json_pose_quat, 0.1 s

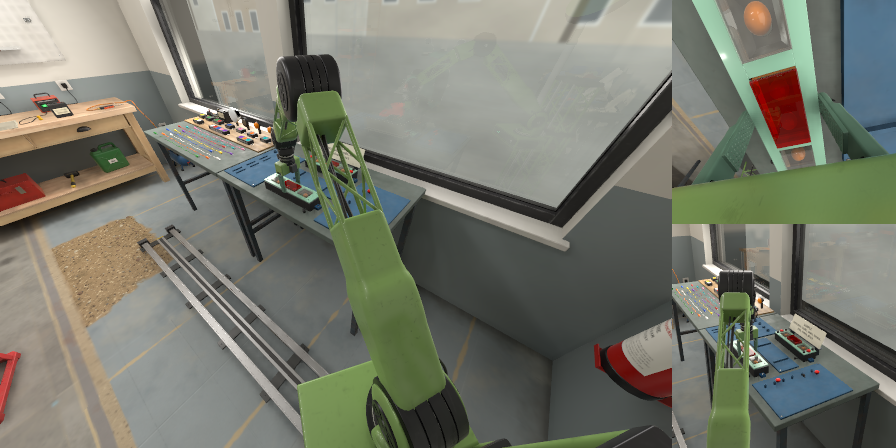R 983 124 874, 0 0 -100, 58 -82 0, 83. Base. Head -16 42. Camera 20 172 1474, 71 -20 -67, -28 -96 0
{"arm": {"position": [0.983, 0.124, 0.874], "rotation": [0.001, 0.953, 0.304, 0.002], "gripper": 0.083}, "base": [0.000, 0.000, 0.000], "head": [-0.279, 0.735]}

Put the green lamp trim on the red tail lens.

{"arm": {"position": [0.983, 0.124, 0.872], "gripper": 0.093}}
